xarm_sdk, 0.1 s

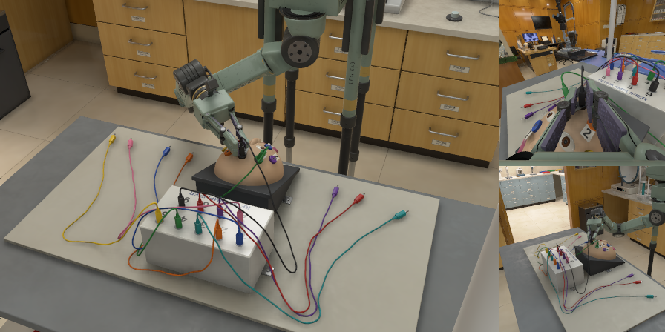R 736 13 178, 61 76 -21, 77 -64 -9, 15. Base. Camera 1649 409 896, -73 -30 -62, -37 93 -2
arm.set_servo_cartesian([736.3, 12.8, 178.5, -157.4, -76.8, 28.3])
arm.set_gripper_position(107)
base.move(0.0, 0.0, 0.0)

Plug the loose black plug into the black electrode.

arm.set_servo_cartesian([735.9, 10.9, 183.8, -158.5, -77.0, 29.3])
arm.set_gripper_position(185)
base.move(0.1, 0.0, 0.0)
